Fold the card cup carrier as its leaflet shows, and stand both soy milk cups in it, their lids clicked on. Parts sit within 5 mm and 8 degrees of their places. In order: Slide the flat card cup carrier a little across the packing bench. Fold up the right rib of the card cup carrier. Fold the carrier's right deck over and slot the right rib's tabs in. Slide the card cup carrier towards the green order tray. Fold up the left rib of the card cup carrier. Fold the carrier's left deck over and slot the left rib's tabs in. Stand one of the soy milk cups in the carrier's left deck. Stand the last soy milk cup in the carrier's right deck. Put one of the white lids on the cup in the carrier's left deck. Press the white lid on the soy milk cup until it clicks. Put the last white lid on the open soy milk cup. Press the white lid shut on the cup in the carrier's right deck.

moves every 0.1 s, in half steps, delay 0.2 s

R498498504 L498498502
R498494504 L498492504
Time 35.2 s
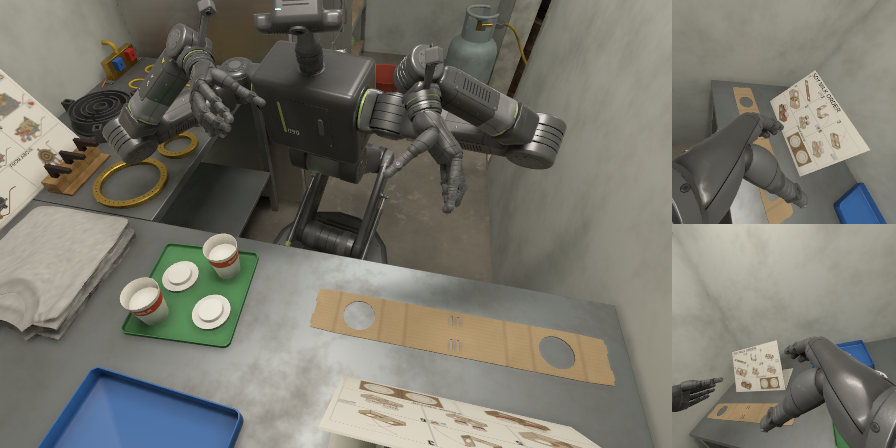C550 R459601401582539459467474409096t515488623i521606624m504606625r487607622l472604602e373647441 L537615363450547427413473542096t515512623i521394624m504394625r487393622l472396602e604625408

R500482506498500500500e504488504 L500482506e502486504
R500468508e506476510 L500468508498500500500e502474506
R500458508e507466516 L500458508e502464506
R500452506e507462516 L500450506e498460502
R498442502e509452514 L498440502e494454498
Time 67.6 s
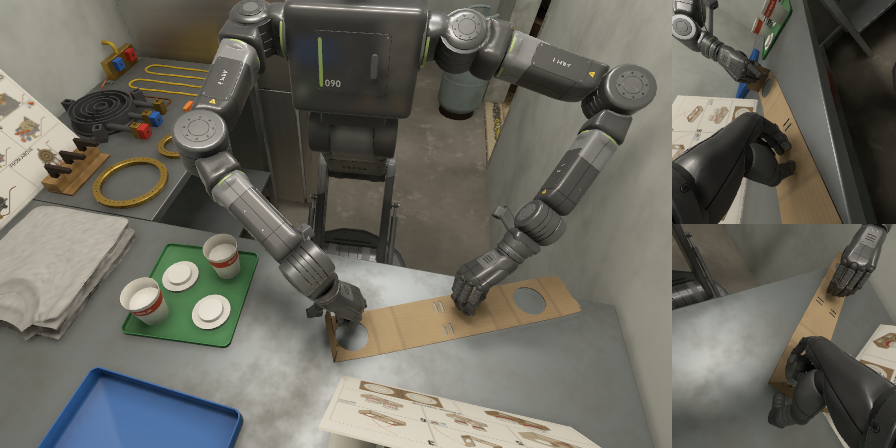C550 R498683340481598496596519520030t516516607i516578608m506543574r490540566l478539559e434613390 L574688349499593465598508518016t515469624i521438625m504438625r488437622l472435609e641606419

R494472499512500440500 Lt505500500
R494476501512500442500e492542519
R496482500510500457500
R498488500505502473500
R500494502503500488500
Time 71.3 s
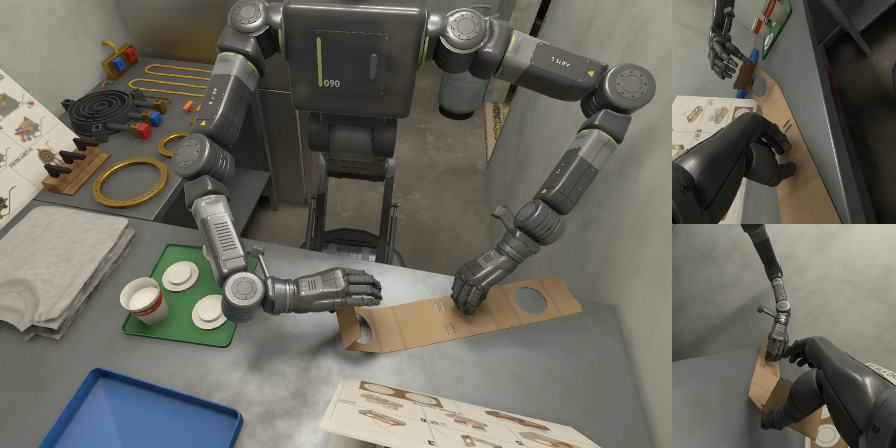C550 R513664342562578512576437516087t514494624i521596625m504595625r487596622l472597606e434630397 L574688349499594465598508518017t515470625i521438625m504438625r488437622l472435609e641605420

R568462517501500494500
R552476513t501504501
R533488507 Lt504497499
R514494503t501501500
Rt501500500e502494496
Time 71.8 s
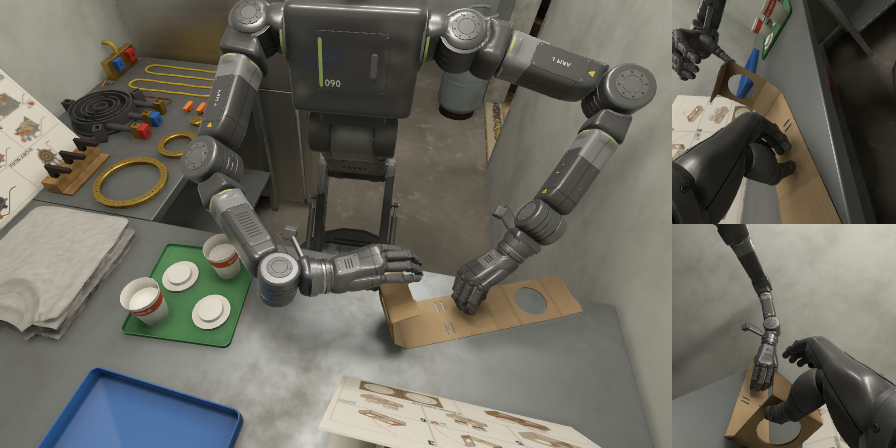C550 R529653346566573514572432515079t514501625i521596625m504595625r487596622l472597606e439630396 L574688349499593465598508519016t515469625i521438625m504438625r488437622l472435609e641605420

Rt501499500
Rt501499500
Rt501499500
hold
Rt500499500
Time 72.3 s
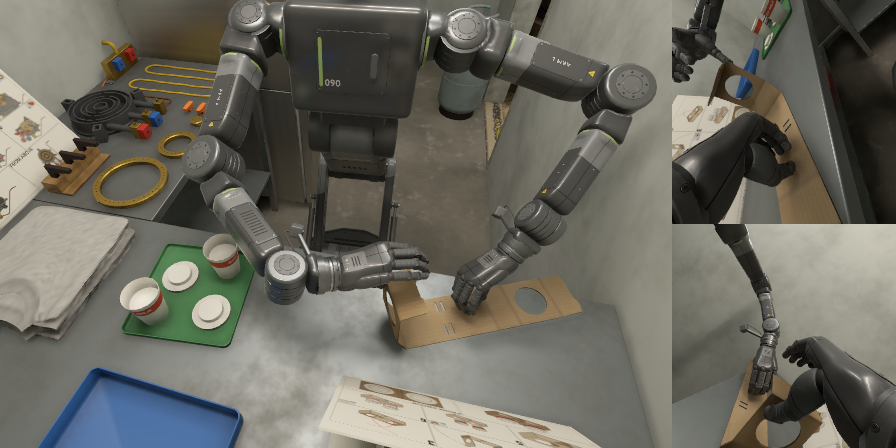C550 R530653346567573514572432515081t515500624i521596625m504595625r487596622l472597606e439629395 L574688349499594465598508518016t514469624i521438625m504438625r488437622l472435609e641605420

R498502500 Lt505496499
hold
hold
Lt505496500
hold
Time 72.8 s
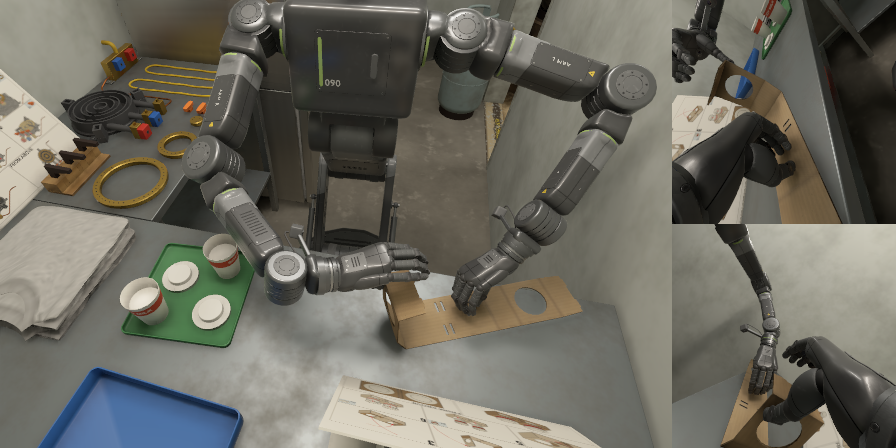C550 R530653346567573514572432514082t515498624i521596625m504595625r487596622l472597606e439630395 L574688349499594465598508518016t515469624i521438625m504438625r488437622l472435609e641605420

Ri500498500m500498500r500499500
R494500501500500498500i500493500m500493500r500494500l500495502 Lt505495499
R490502499502500496500i500488500m500488500r500489500l500490503
R484506500501500494500i500488500m500488500r500489500
R480510498501500490500i500488500m500488500r500489500l500490501
R476510498503500488500i500488500m500488500r500488500l500488500
R476510498503500490500i500488500m500488500r500488500l500489500
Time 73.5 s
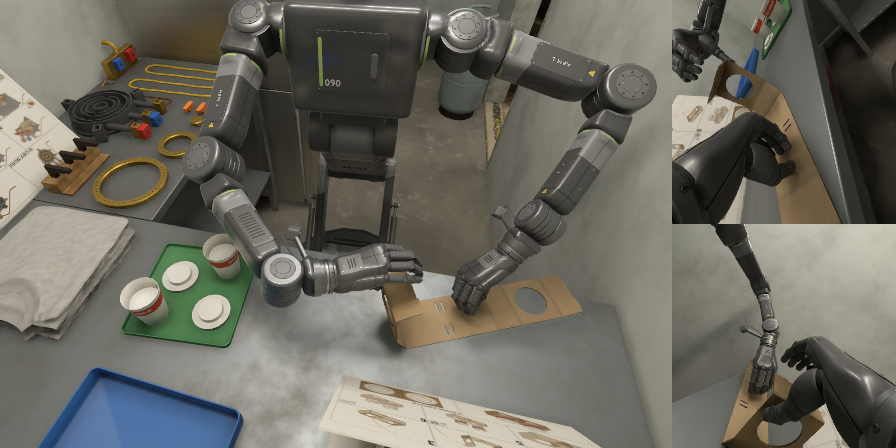C550 R528654346569571514570430514069t515498624i521582625m504582625r487584622l472587609e438632397 L574688349499594465598508519015t515469624i521438625m504438625r488437622l472435609e641605420

R480508498501500492500i500488500m500488500r500487500l500489500
R486508497501500492500t500503501i500499500m500501500r500493500l500494500
R492504499t500509501i500501499m500503499
Rm500503499
Rt500509500i500498500m500498500r500498500l500497500
